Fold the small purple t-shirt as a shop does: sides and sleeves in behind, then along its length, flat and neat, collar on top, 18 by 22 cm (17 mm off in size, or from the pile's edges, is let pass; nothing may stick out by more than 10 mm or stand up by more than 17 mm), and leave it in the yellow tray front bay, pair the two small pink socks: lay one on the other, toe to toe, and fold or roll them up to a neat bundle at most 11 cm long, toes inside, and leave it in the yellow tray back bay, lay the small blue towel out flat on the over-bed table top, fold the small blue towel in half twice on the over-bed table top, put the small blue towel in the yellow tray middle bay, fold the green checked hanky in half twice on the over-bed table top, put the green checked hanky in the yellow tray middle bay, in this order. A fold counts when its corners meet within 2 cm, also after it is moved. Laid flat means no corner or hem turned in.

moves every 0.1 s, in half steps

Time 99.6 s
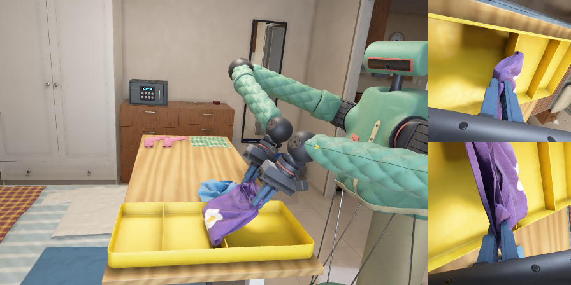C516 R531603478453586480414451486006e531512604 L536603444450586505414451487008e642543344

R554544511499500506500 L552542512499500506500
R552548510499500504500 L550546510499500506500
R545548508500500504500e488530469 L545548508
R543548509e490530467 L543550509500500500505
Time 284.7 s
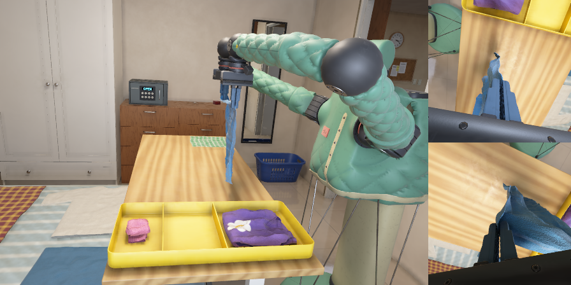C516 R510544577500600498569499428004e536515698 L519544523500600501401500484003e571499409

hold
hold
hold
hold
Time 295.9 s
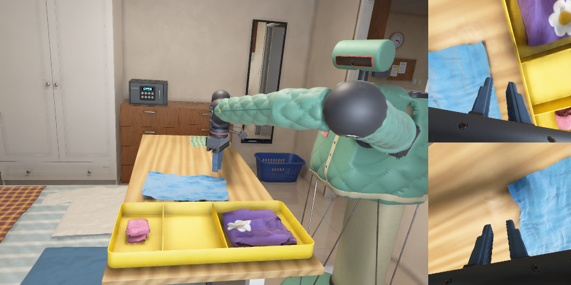C516 R507599579500600500489500401022e532567700 L506600503500600499464499407022e572520398

R504496500 L504496500
hold
hold
hold
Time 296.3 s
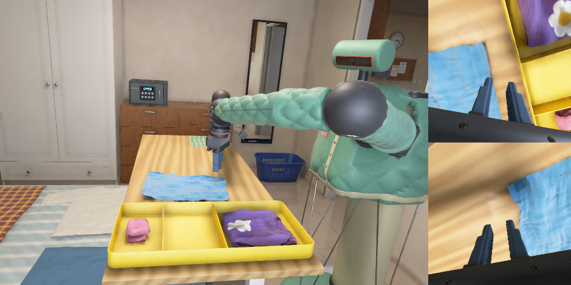C516 R508599579500600500489500401022e532567700 L506599503501600499464500407022e572520398

R500500500
R498502500
hold
hold
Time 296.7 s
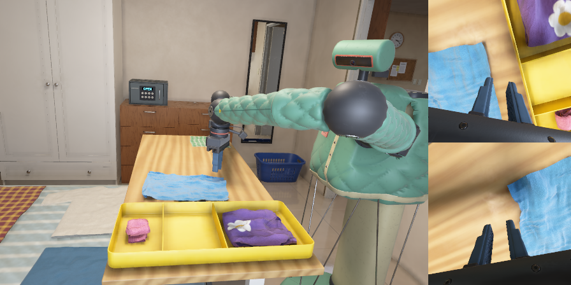C516 R507600579500600500489500401022e532568700 L506600503501600499464500407022e572520398

R504496500500500500528 L502498500500500502528
R504498500500502500500
R502500498500506500500 L504498500500504500500
R501504494500512500500 L506498501500510500500
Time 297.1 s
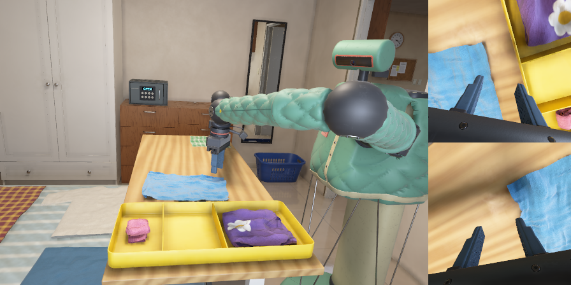C516 R507600579500600500486500401050e532568700 L506600503500600499461499408050e572520398

R502508488500518500500 L507500505500514500500
R502514486500526502500 L507502507500520500500
R500518484500530502500 L509506509500524500500
R502520484500532500500 L509510511500526500500
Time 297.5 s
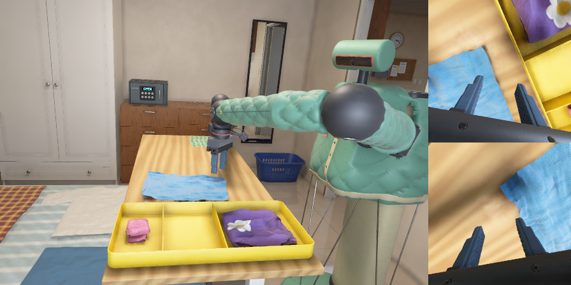C516 R507604576500600500467500406050e530570698 L508601505500600499448499415050e572521398

R502520484500532500500 L508514513500528500500e483514510
R500522484500532500500 L506516515500528500500e481512512
R500524484500532500500 L506520517500526500500e480512515
R502524484500534500500 L506522517500526500500
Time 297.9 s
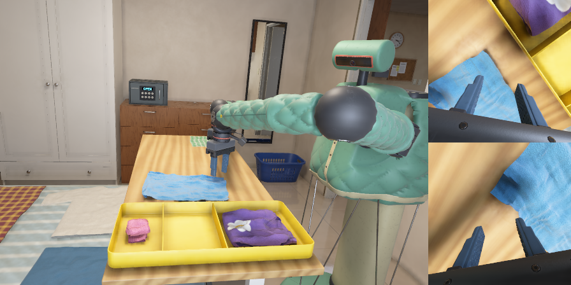C516 R507610572500600500445500417050e529573695 L509606508500600499431500428050e569522400

R500524486500532500500 L504524518500526500500
R500524486500532500500 L504524520500524500500
R500526486500532500500 L502526520500524500500
R500526486500532500500 L502530520500526500500
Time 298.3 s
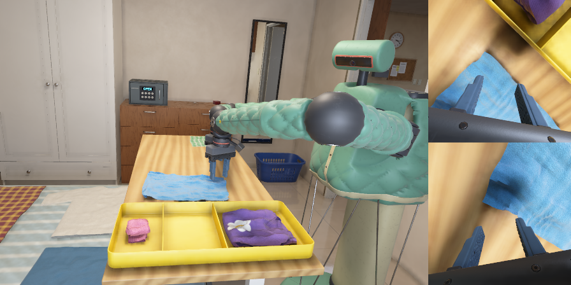C516 R506616569501600500426501433050e527577692 L509612512500600499418500442050e565526403

R500526486500532502500e494518487 L502532520502528500500
R500526488500532502500e494514487 L501530522502526500500
R500524488500534500500 L501534522500526500500
R499522488500532500500 L499536524500526502500
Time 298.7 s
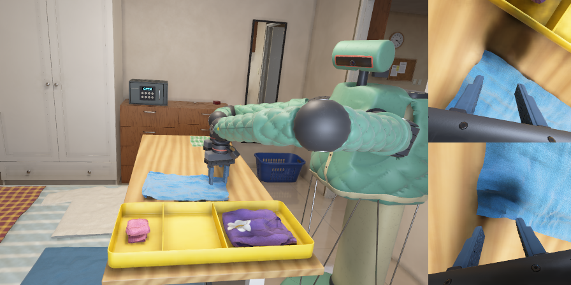C516 R506622567500600500412500453050e527580690 L509620517500600500408500460050e560530406

R499522488500532500500 L497536527500526502500e471522526
R500528488500532500500 L497546527500524500500e468526530
R499536488500530500500 L497554525500522500500e468536530
R499546492500520500500 L500554514e476536521
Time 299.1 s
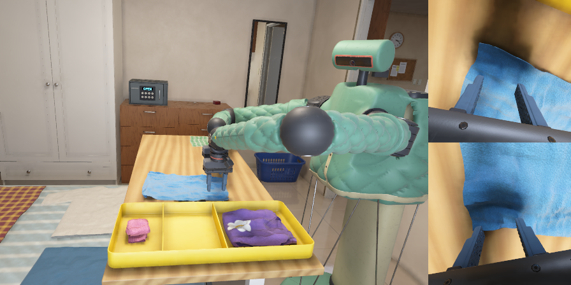C516 R505629564501600500403501474050e526584687 L508631523500600500403500476050e555535412

R502548498500508502500 L502544504e485532512
R504536500500502502500 L504530500
R504522500 L504516500
L502506498
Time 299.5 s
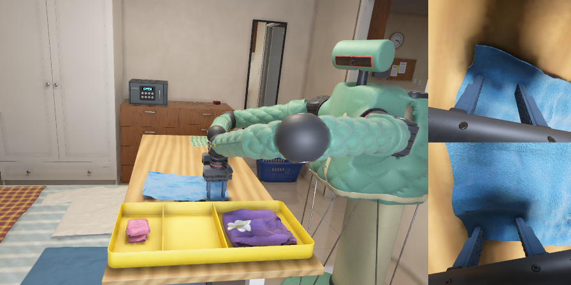C516 R505636564500600500403500476050e527588687 L508637523500600500403500476050e553539413

R502502500
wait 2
L502500498
L501500496
R500502502 L503500492
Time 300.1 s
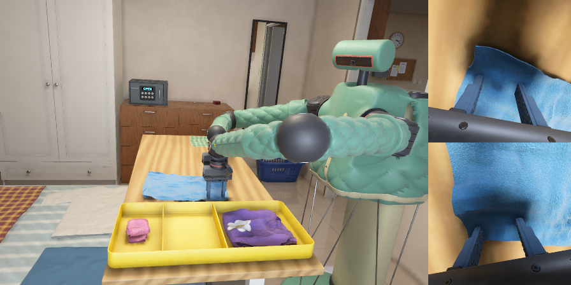C516 R505636564500600500403500476050e527588687 L508637523500600500403500476050e553540413

R500502504 L504500487
R501502508 L504500481
R501502510 L505500479
R503502510 L505500479
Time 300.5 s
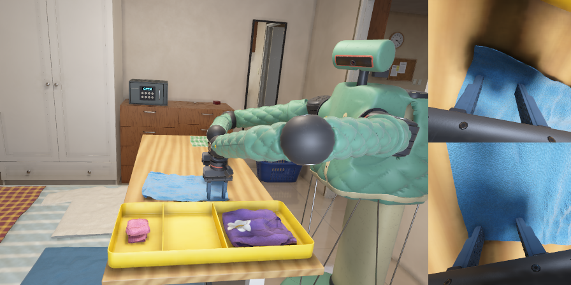C516 R505636565500600500403500476050e528588689 L508637520500600500403500476050e555540410

R503502508 L505500477
R501502510 L507500477
R501502510 L507500477
R501502510 L506500481
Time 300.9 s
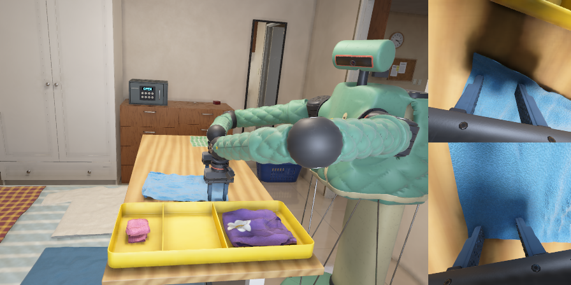C516 R505636567500600500403500476050e529588690 L509637515500600500403500475050e558540407

R501502508 L504500485498502500500
L502500488
R501502506
hold
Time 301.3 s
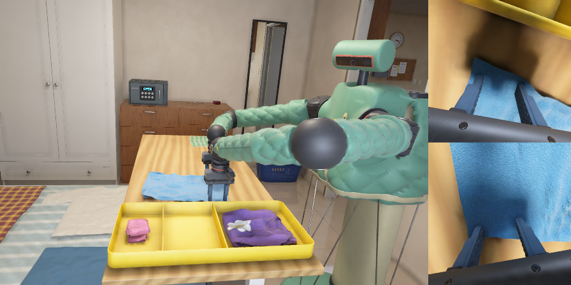C516 R505636568500600500403500476050e529588691 L509637513500600500403500476050e560540405

L501500496
hold
hold
R502494504500500500490 L502492498500500500490
R502482504500500500490 L501480496500500500490e499490504
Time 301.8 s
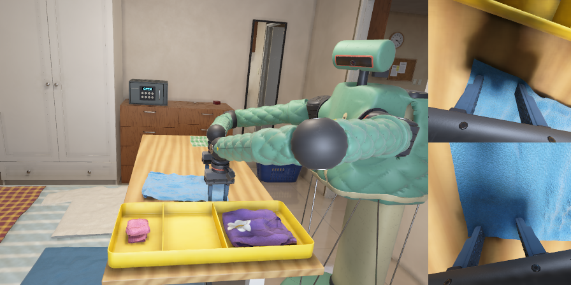C516 R505636568500600500403500476050e530588691 L509636513500600500403500476042e560540405

R500460504500500500490 L501460496500500502490
R494442503502500500490 L498444496
R468436506502502500500 L473436495500502500510
R438440506 L443438495
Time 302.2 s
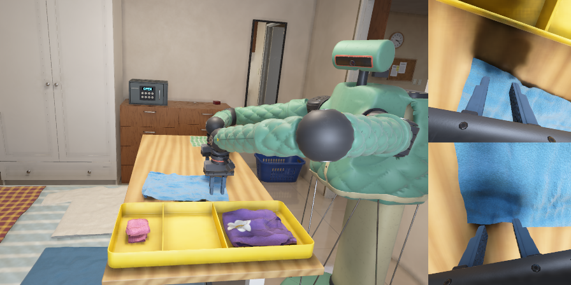C516 R502626569500600500403500477037e528583691 L507626512500600500403500477032e562534404

R414452509500504500505 L419450494500504500500e477486527
R404466508500506500500 L408464491500504500500e470488536
R402474506 L406474492498504500500
R402482504500504502500 L404482492498504500500
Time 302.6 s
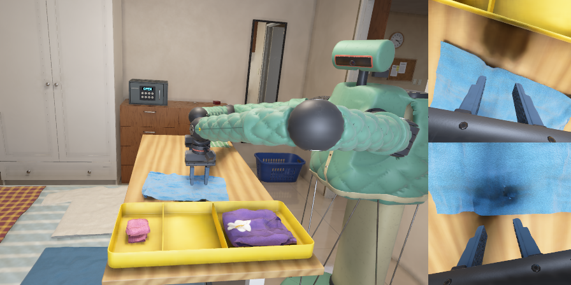C516 R482618571501600500402501480042e525578688 L488618511500600500402500480042e557531410

R400488504500504502500 L404490494500504502500
R402494506500504502500 L404496494500504502500e458520548
R402498506 L404500494500504502500e456516554
R400502506500502502500 L403502498e453520560
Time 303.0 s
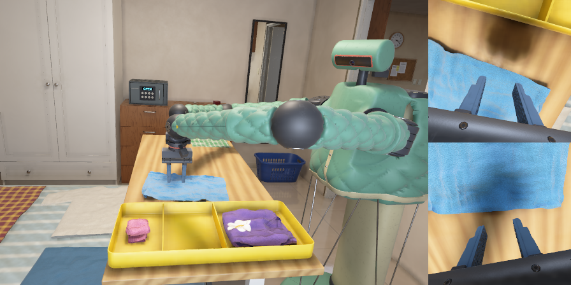C516 R459617572501600500402501482042e521576681 L466617509500600500401500483042e550533419

R402506504500502502500 L405506500500502502500
R402508504500502502500 L405508500
R420510502500502502500 L423510498500502502500
R440508502 L439508500e465528555
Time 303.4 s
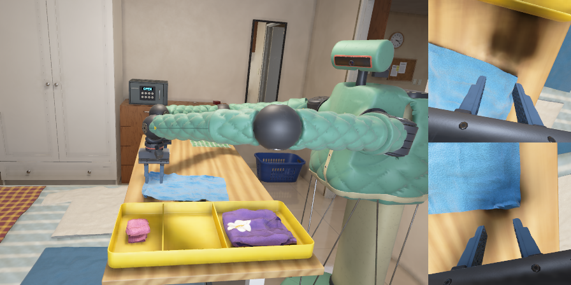C516 R438620574501600500401501484042e516576673 L446620509501600500401501484042e542538429

R462506501 L462504499e470522546
R478502501 L480502499e478522533
L494500499e483520524
R501498496
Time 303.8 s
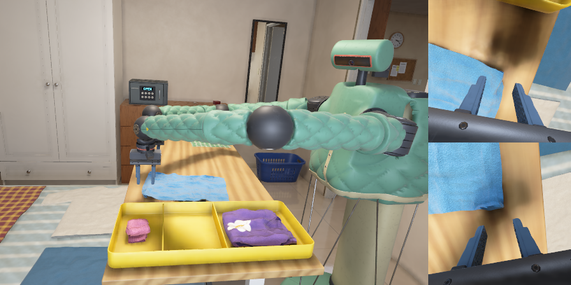C516 R432621574501600500401501484042e515575670 L439621510500600500401500485042e539539434

R502498498
L502498498500500500500
R502498498500502500460 L502498500500500500494
R503498496500502500460 L502498500500498500500
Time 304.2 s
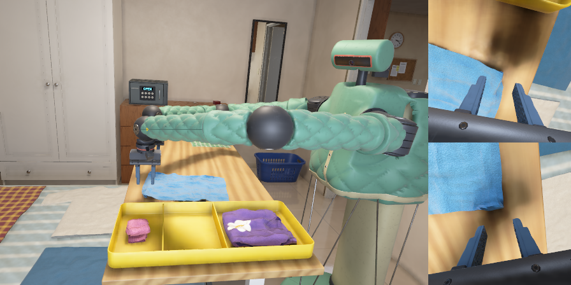C516 R432621574500600500401500485042e515575670 L439621510500600500401500485041e539539434

R503498496500500500460 L504498500500494500500
R505500491500500500479 L504498498500488500500
R505502489 L506498499500482500500
R506504485 L506498499500474500500
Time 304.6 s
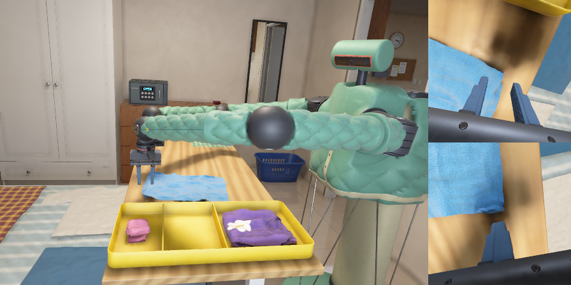C516 R432622572501600500401501485000e515576669 L440621510500600500403500476036e539539434

R506508483 L506498499500470500500
R508512483 L506498499500468500500e490506517
R506512487 L506498501500468500500
R507514489 L506498501500466502500
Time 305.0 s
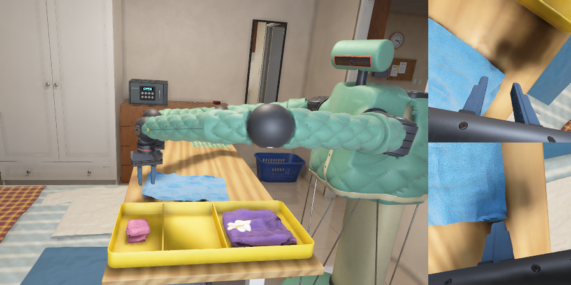C516 R433625569501600500401501485000e514577667 L440621510500600500411500454036e539538434

R505516491 L506500499500466502500
R505516491 L506498499500468500500
R505516493 L508498501500468500500e490506517
R503514496 L506498501500474500500
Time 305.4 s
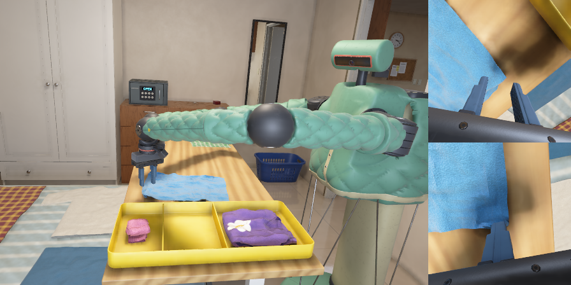C516 R434629568501600500401501485000e514579666 L441622510500600500425500433036e539537434

R504510498 L506498499500478500500
R504504498 L504498500500486500500
R504502498 L504498500500492500500
hold
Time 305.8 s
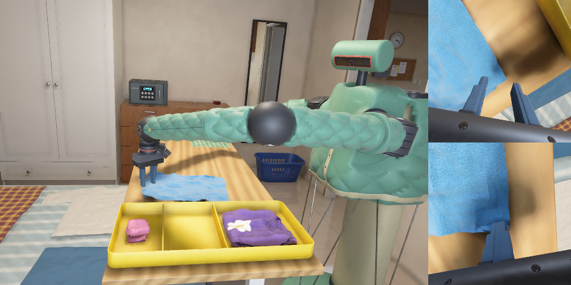C516 R434631568501600500401501485000e514580666 L442622511500600499434500425036e539537434

hold
hold
R502506502 L504498500500486500500
R500514504 L504500500500472500500
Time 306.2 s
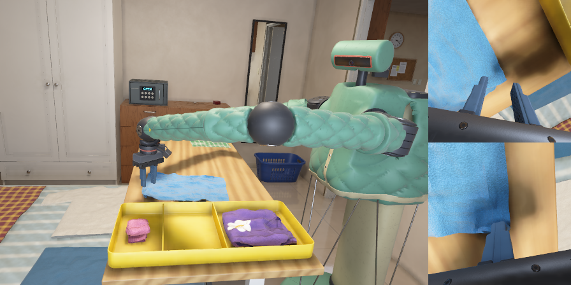C516 R434633568501600500401501485000e514581666 L442622511500600499440500420036e539537434

R501518508 L504502501500468500500
R501516510 L504502501500468500500e490510517
R501514510 L504502501500468500500
R501508508 L504500501500468502500
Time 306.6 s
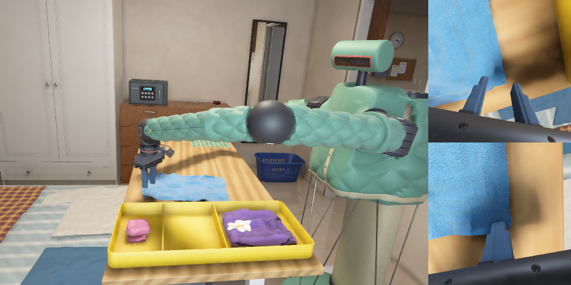C516 R434636570501600500401501485000e515583667 L442623511500600499461499408036e539536435

R501504506 L504502501500468502500
L504502501502468500500
L502502502502468500500e486512520
R500502502 L502502500500468500500
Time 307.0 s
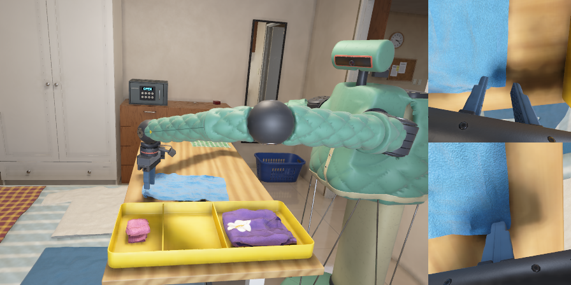C516 R434636570500600500401500485000e515583668 L443624512500600500484500401036e539536435

R500494502 L502500502500468500500
R502482502500498502500 L504502501500468500500
R508458499500496502500 L504502501500472500500
R514438500500492500500 L504500500500476500500
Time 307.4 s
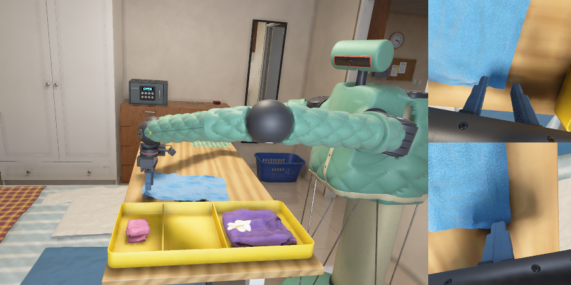C516 R434631571500600500402500483000e516581669 L443626512501600500507500400036e539536435

R520440501500488500500 L504498498500482500500e490510517
R522456501500488500500 L504498498500486502500
R516474500 L502498500500492502500
hold
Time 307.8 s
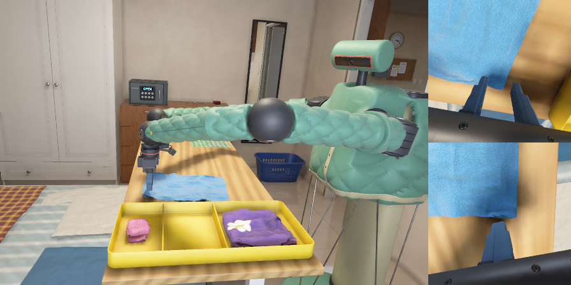C516 R438623571500600500403500476000e516577671 L443626512500600500515500401036e539535436

hold
hold
R509494495
R517492488
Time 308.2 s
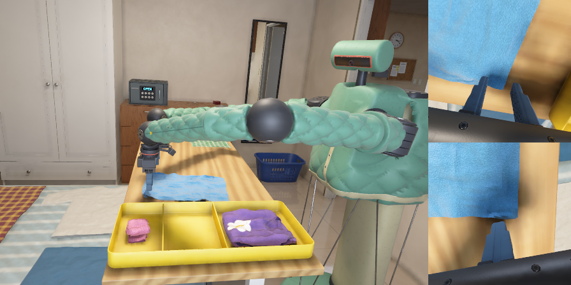C516 R438623571500600500403500476000e516577671 L443626512500600500515500401036e539535436

R528488478 L504498500
R540486467498498500500 L504502498
R555482457496498499500 L502504498
R566482447496500499500 L502504498
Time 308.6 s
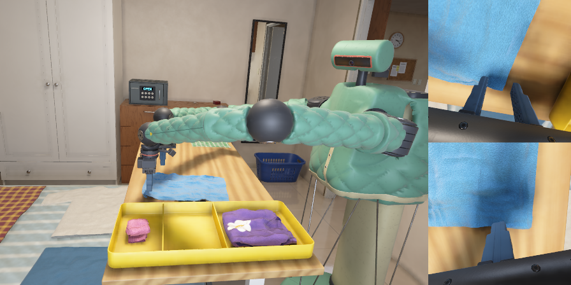C516 R448621563501600498403500476000e516578671 L443627512500600500515500401036e539535436

R572482445 L502504500
R573484442496500499500 L504504500
R573488442496500499500 L504504500
R573494442496500499500 L502504498
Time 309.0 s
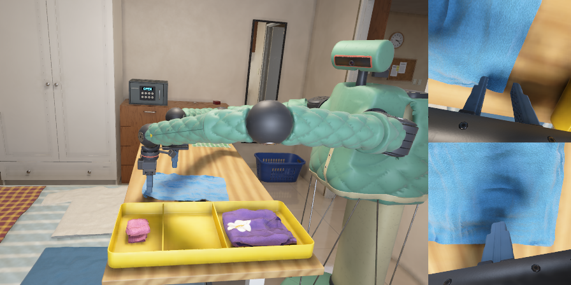C516 R463618551501600495403500476000e515579668 L443628512500600500515500401036e539536436

R576498444496498499500 L502504498
R574498446496496500500 L504504500
R576498444496496500500 L504504500
R576498444496496499500 L502504500
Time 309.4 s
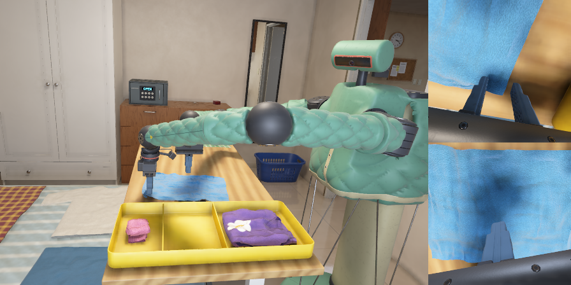C516 R479619539501600492404499474000e514582664 L443630512500600500515500401036e539537436

R572498447498494498500 L502504498
R574500444498492500500 L502504500
R576500444496494500500 L502504500
R576500446496496499500 L502502500
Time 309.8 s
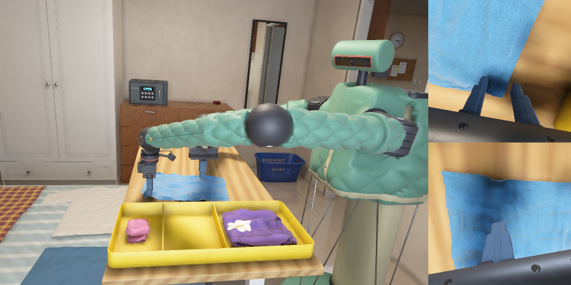C516 R495619527501599490405498469000e512585656 L443632512500600500515500401036e538538436

R574504446496496499500 L502502500
R568510449496498499500 L502504500
R555520459496500499500
R541526471 L502500500
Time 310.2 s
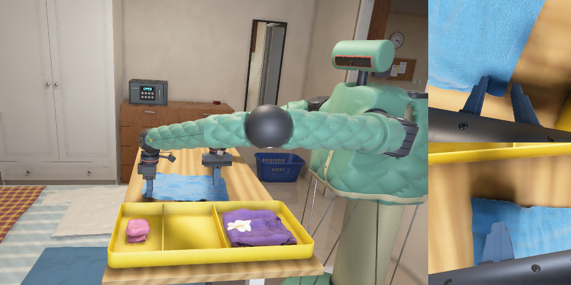C516 R508623517502599487405498468000e511589648 L443633512500600500515500401036e538539436

R524522483498500500500 L502500502
R515514490
R508506497
R504500500
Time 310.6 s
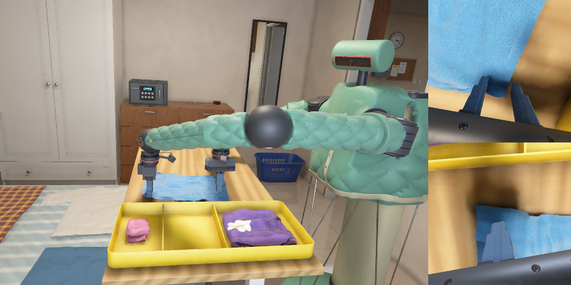C516 R510626515502599487405498468000e511592646 L443633512500600500515500401036e538539436

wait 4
R500496502
hold
hold
hold
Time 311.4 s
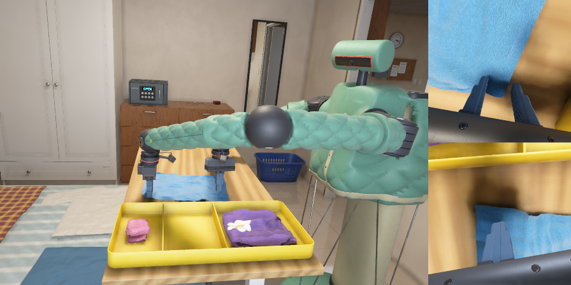C516 R510626515502599487405498468000e511592646 L443633512500600500515500401036e538539436

R503520496 L504504501
R505542493 L504512503e488520518
R503550496 L504518503e486522520
R502546498 L504516501e490522515
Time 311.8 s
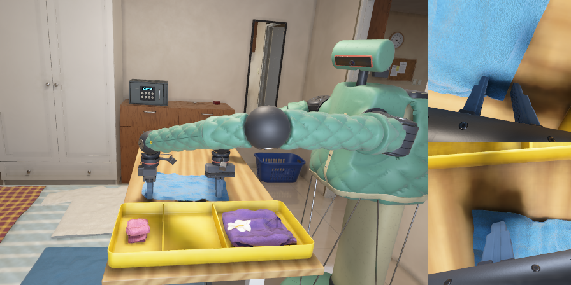C516 R510633514502599487405498468000e512595646 L443636513500600500515500401036e538540437

R502530500 L504510500
hold
R500502498 L502496500
L502496500500500500497
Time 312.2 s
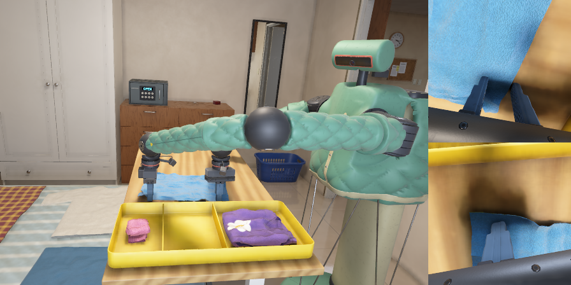C516 R510636514502599487405498468000e513597646 L443637513500600500515500401036e538541437

L502498500500500500496
L502496502500500500509
hold
R502498502 L502498500500500500497
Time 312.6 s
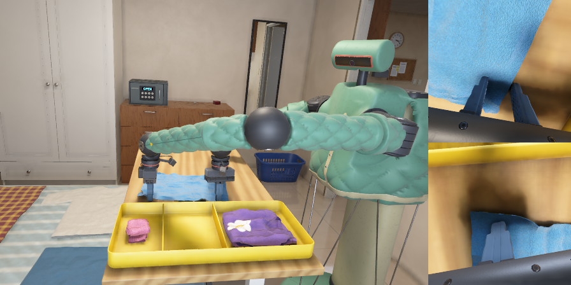C516 R510636514502599487405498468000e513597646 L443637513500600500515500401035e538541437

L502498500500500500497
L502496502500500500497
L502496502500500500497
L502498502498500500497
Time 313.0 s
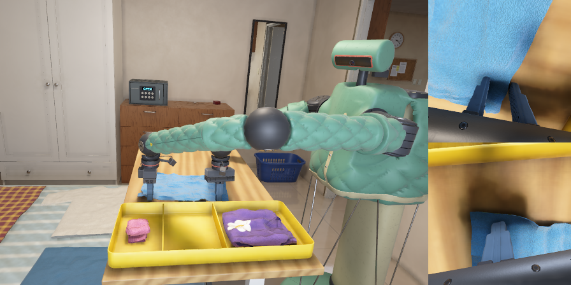C516 R510636514502599487405498468000e513597646 L443637513500600500515500401026e538541437

L502498500498500500497
hold
L502498500500500500497
L502496502500500500497
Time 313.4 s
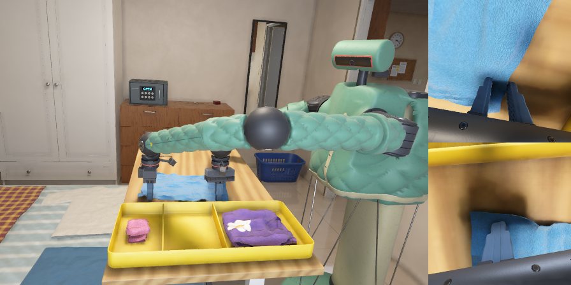C516 R510636514502599487405498468000e513597646 L443637513500600500515500401024e537541437

hold
hold
L504498500500500502497
hold
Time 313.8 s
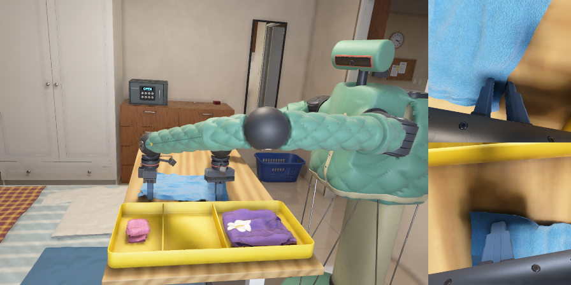C516 R510636514502599487405498468000e513597646 L443637513500600500515500401018e538541437

L502496500500500500497
hold
L502498502500500500497
hold
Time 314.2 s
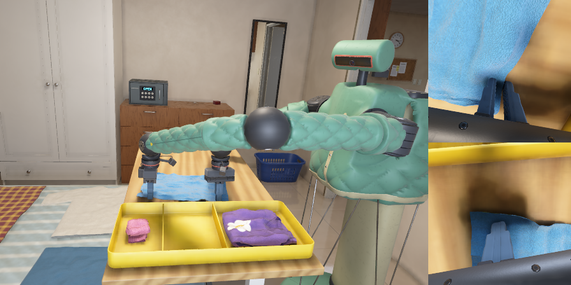C516 R510636514502599487405498468000e513597646 L443637513500600500515500401013e538541437

L502498500500500500497
hold
L502498500500500500497
hold
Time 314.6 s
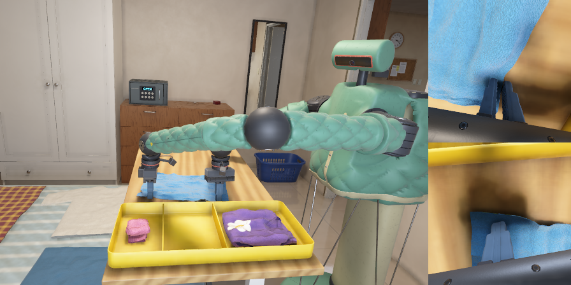C516 R510636514502599487405498468000e513597646 L443636513500600500515500401009e538541437

hold
L502500502
L502500504500500500497
hold
L502502502500500500505
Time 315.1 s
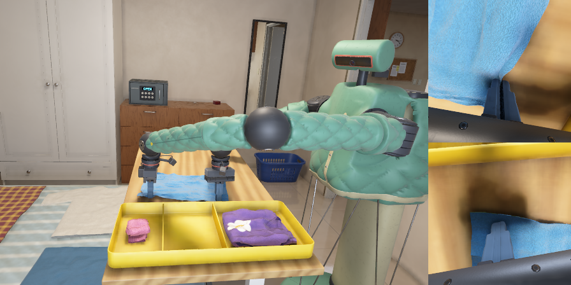C516 R510636514502599487405498468000e513597646 L443637513500600500515500401002e537541437

hold
L502498502
hold
L502496500
